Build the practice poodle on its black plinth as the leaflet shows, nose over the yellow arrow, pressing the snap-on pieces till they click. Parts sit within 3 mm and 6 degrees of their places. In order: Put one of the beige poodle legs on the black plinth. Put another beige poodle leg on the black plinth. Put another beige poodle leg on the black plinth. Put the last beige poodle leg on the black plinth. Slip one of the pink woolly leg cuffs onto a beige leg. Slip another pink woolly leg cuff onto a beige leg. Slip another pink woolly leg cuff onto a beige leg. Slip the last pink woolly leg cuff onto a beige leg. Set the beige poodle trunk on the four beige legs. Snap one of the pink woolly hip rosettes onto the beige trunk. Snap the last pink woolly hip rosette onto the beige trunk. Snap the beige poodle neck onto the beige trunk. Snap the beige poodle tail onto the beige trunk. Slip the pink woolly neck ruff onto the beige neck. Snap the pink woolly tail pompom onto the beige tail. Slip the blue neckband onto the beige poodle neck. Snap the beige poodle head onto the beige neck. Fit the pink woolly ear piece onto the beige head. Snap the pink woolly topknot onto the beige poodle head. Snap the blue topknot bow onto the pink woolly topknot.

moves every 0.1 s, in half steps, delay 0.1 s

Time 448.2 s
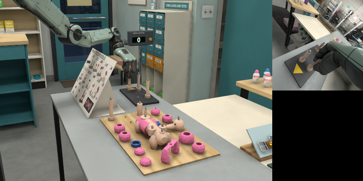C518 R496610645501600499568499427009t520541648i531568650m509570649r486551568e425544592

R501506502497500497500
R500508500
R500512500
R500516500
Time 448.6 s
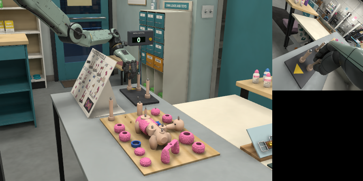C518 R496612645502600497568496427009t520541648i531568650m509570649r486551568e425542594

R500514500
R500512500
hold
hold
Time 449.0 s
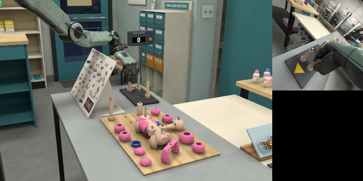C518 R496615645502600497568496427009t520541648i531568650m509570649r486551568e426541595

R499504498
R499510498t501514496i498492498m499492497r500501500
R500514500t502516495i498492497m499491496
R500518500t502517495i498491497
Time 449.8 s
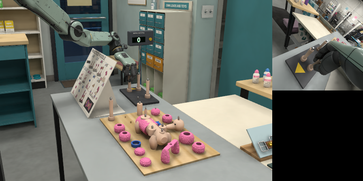C518 R496616645503600498568496427007t519542648i531567650m508569648r486552567e426540595

R499510498
R499500498
R499500498
R499500498
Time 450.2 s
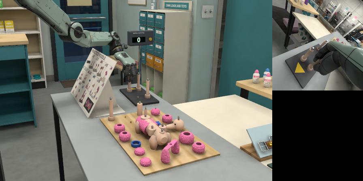C518 R496616645502600497568497427008t519542648i531567650m508570649r486552567e426541595

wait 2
Rt501509498i499496499m500496499
R500498500t499500500i499500500m500499500
Rt500499500i500501500m500501500
hold
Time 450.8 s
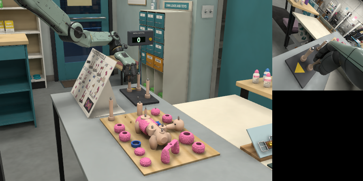C518 R496615645502600497568496427010t519540648i531568650m508571649r486552567e426541595

Rt500500499i500501500m500501500
Rt500499500i500501500m500501500
Rt500495500i500506500m500505500r500500501
R501488497t500491500i500513499m500510500r500498505
R499470498t500493500r500497508
R500448500t500497501i500506500m500504501r500497508
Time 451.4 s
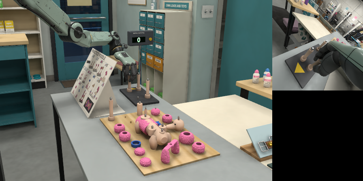C518 R496614645502600497568496427021t519535648i531575650m508576649r486551569e426542594

R502430499500498500500r500499506
R513432481500492500500r500500504
R532448455498484501500i500499500r500500503
R551464433498476501500
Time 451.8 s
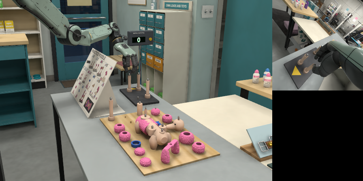C518 R497601643503600498570497429029t519532649i531581650m508580650r486549578e425546591

R566480413500470500500
R573490399500464500500
R570496393500460500500
R562496390500458500500
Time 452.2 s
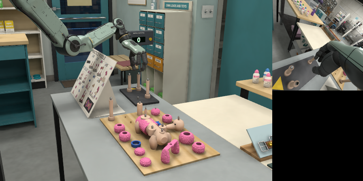C518 R511595625502600498585497447029t519532649i531580650m508580650r486548579e426556576

R551498389500456500500
R537498387500456500500
R519498386500458500500
R501496390500458500500
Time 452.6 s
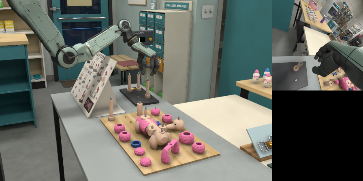C518 R522595601501600499598498478029t519532649i531580650m508580650r486548579e424565557

R480498393500456500500
R460498397500456500500
R441498404501458502500
R425498411499458503500
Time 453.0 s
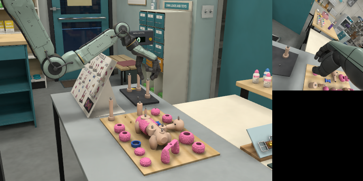C518 R518594577502600500599498512029t519532649i531580650m508580650r486548580e415573540

R413498419499456503500
R403500426499458503500
R395504429499460503500
R398512434497464503500
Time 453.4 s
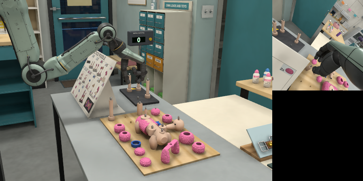C518 R499593559502600501590498543029t519532649i531580650m508580650r486548580e398577530

R409524445497470503500
R431534459498476505500
R461540476498484505500
R484534490498492505500
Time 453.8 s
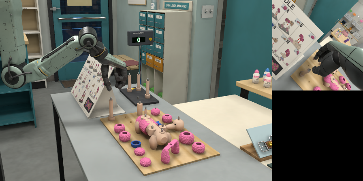C518 R479597546502600500577498563029t519532649i531580650m508580650r486548580e381578529

hold
hold
R500500500500500500500
hold
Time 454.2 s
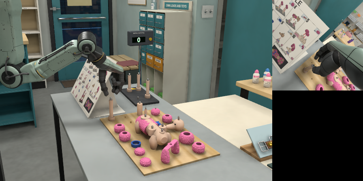C518 R477601545500600500575500566029t519532649i531580650m508580650r486548580e379578529

hold
R501520497
R501540497
R499550498
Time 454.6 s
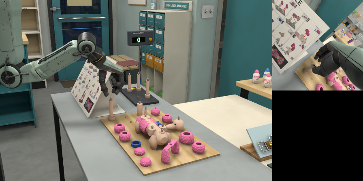C518 R477603545500600500575500566029t519532649i531580650m508580650r486548580e379578529

R499550498
R500546500
R500538500
R500522500
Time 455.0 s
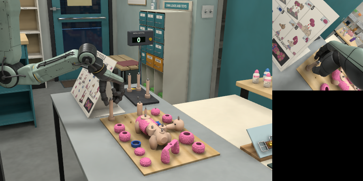C518 R477614545500600500575500566029t519532649i531580650m508580650r486548580e375577529

hold
R498500501
hold
R500500500t500502500i500499500m500498500
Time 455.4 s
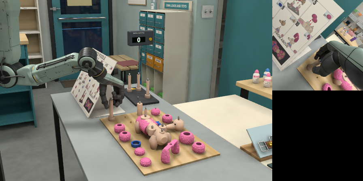C518 R477617545500600500575500566029t519532649i531580650m508580650r486548580e374577529

Rt500506500i500496500m500494500
Ri500496500
Rt500505500i500495500m500494500
Rt500505500i500495500m500494500
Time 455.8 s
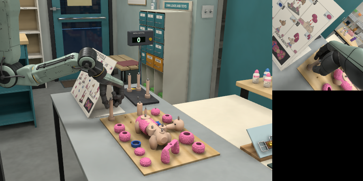C518 R477617545500600500575500566020t519537649i531577650m508576650r486548580e374577529

Rt500505500i500495500m500494500
Rt500505500i500495500m500494500
Rt500500499i500495500m500499499
Rt500502499i500499500m500498499
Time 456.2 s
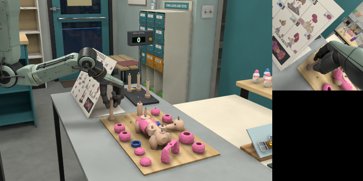C518 R477617545500600500575500566011t519540649i531572650m508570651r486548580e374577529

Rt501508498i499499499m500497498r500500499
Rt501512497i499498499m499495498r500500497
Rr500500496
R500498500t501509498i499496499
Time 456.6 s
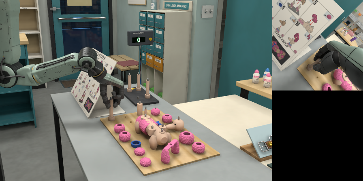C518 R477617545500600500575500566010t520542649i531572650m508570650r486548578e374577529

R500482500m500495498r500500497
R503462501t500508498i499495498r500500497
R508438503
R517420508r500501497
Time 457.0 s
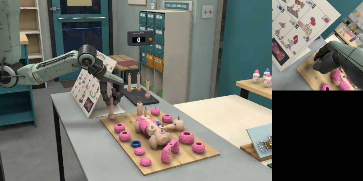C518 R477612545500600500575500566009t520542649i531572650m508569650r487549574e375577529

R544414520
R571422531t500510497m500495498r500501497
R593448541t500509497r500501497
R605476547501498502500r500501497
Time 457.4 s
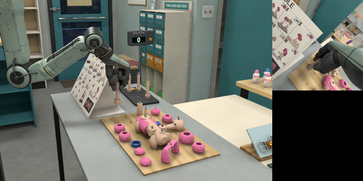C518 R486595549500600500575500566009t520542649i531571650m508569650r486550571e391578528

R604496550500490500500r500501498
R593506550502480499500t500510497r500502498
R572510553502468499500t500511497i499494499m499494498
R550512556501460497500t500512497
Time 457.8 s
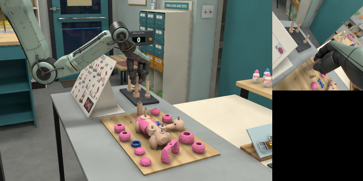C518 R509593559499600499569502572009t520542649i531571650m508569650r486551568e415573530

R534512559503458497500i499494498
R518512560503458497500
R507512558501458497500
R500510557502458499500
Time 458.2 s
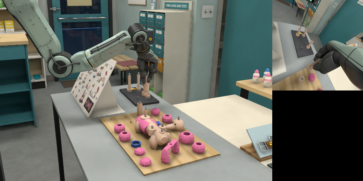C518 R517595572500600499544501590008t519542649i531571650m508569650r486552567e429568534

R495508557502458499500
R491508557502460499500
R485508555500458500500
R485508553500458500500
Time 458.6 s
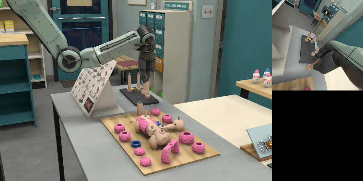C518 R516597585500600500513500599008t519542649i531571650m508569650r486552567e436563539

R484508556500460500500
R484510558503460501500
R483516558503458501500
R483520558500460500500
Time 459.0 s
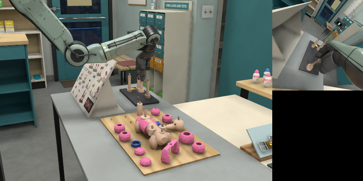C518 R513600598500600500480500598008t519542649i531571650m508569650r486552567e443558545

R484526556500464500500
R487532548500468500500
R492532530502476499500
R495526513502486499500
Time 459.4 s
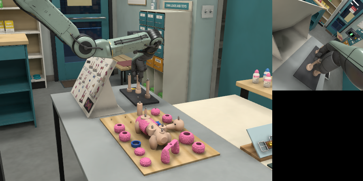C518 R509606610500600499453501588008t519542649i531571650m508569650r486552567e448551554

R497516503500494500500
R500504500500498500500t499510497m500495498
Rt499508497i499496498m500496498
hold
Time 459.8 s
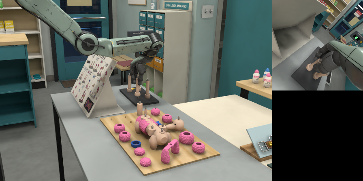C518 R508610612500600500447500585008t519542649i531571650m508569650r486552567e450549556

Ri499496499
R501502497502500499500
R503504497504500500500
R503506497504500500500
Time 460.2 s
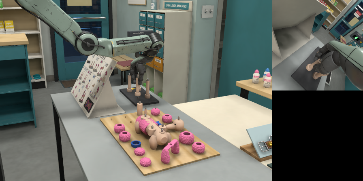C518 R509610612500600500447500585009t519542649i530571650m508569650r486552567e450549555

R501508497504500500500
R499512498
R499514498
R500514500
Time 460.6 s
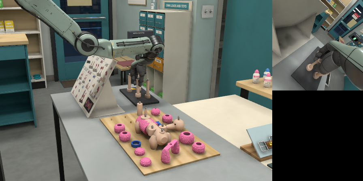C518 R509612611500600503447497585009t519542649i530571650m508569650r486552567e450549554

R500512500
hold
hold
hold
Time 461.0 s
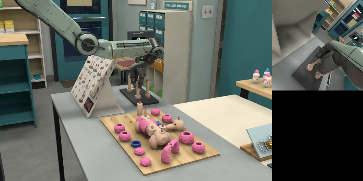C518 R509614611500600503447497585009t519542649i530571650m508569650r486552567e450549554

R500506500t500510497i499495498m500495498
R500512500t501513496i499493498m500494497
R500512500t501514496
R499516498t501515496i499493498m500493498
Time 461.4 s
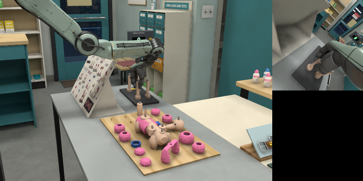C518 R509615611500600503447497585008t519542648i530571650m508569650r486552567e450549555

R499520498t501516495i499492497m500493497
R499522498t501518494m500492497
Rt501519494i498491497m499491497
R499518498t503519493i498492497m499490496
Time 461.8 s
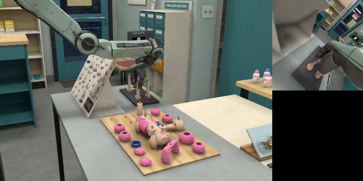C518 R509616611500600504447497585007t519543648i531570649m508569650r486552567e451548555

R499508498t503519494
R497498499
R497496499
hold
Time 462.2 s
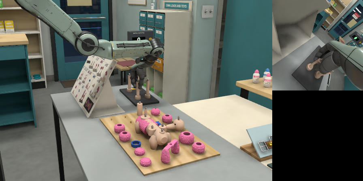C518 R509616611500600503447497585007t519543648i531571649m508568650r486552567e450549554

Rt502513496i499494498m500493497
R499498498t502515495i499493498m500492496
Rt502512496i499494498m500493497
Rt500504499i499498499m500498499
R499496498t500499500i499500500m499500500
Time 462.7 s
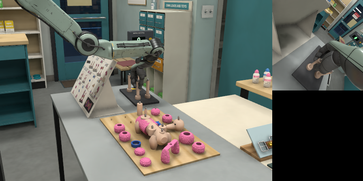C518 R509615611500600503447497585009t519543649i531572650m508570650r486552567e450549554

Ri500501500
Rt500499500m500501500
Ri500501500
Rt500497500i500503500m501503500
Ri500504500m500505499r500499503
R500486500t500497500m500505499
R500468500t501495500i500505500m500507499r500498506
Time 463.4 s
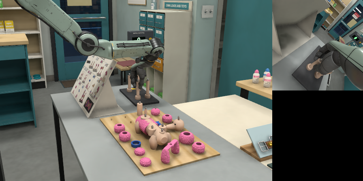C518 R509615611500600503447497585016t519539649i531575650m508573651r486552567e450549554

R500448500t501492500i500508500m500507500r500499506
R501432497500502500500t501489500i500510500m500509500r500499506
R511438475498508501500t500488500i500511500m500509500r500499506
R524462445498514501500t500488500i500511500m500510500r500498505
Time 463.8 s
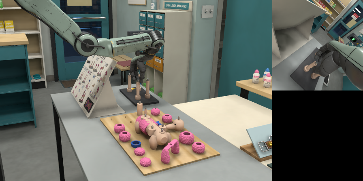C518 R509604611501600504448497585032t519532649i531584650m508582650r486550575e450550554

R538488415498522501500t500491500m500508500
R548508393498530501500
R552520386500536500500i499500500
R553528384498540501500
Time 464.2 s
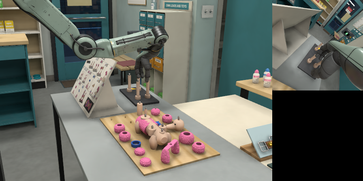C518 R517600593501600502462498593054t519520649i531594650m508593650r487548580e450552545

R554528386498540501500
R552528386497540499500i500499500
R552530386497540499500
R552534386497540499500
